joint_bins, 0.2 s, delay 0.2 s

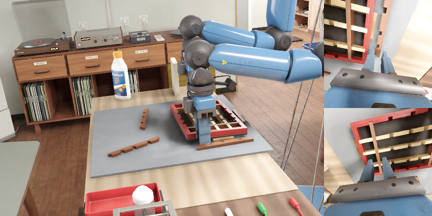R joints 1 -2 113 1 -109 10, 424 -220 71, 4 2 -100, 18 98 3, 27. L joints -25 18 83 0 -101 16, 502 16 45, 0 0 -100, 16 99 0, 22. Torso joints 608. Base. Camera 884 856 499, -29 -88 -37, -94 34 -8

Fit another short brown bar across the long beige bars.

128 128 128 128 128 128 73 128 128 121 128 135 128 59 128 128 128 128
